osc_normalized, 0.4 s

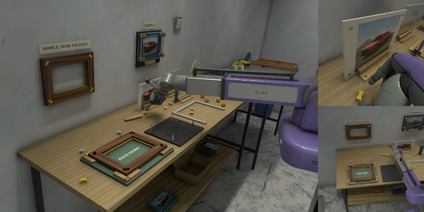R 783 -114 50, 44 11 -89, 17 -99 -4, 16, tips 15 23 122, 15 73 123, 6 36 87, -9 31 78, -18 32 70. Base. Camera 309 1113 578, 30 -88 -37, -94 -35 6

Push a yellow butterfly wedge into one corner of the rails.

[0.010, -0.018, -0.046, -0.010, -0.007, 0.013, 0.65, 0.000, 0.000, 0.000, 0.000, 0.000, 0.000, 0.000, 0.000, 0.000, 0.000, 0.000, 0.000, 0.000, 0.000, 0.000, 0.000, 0.000, 0.000]
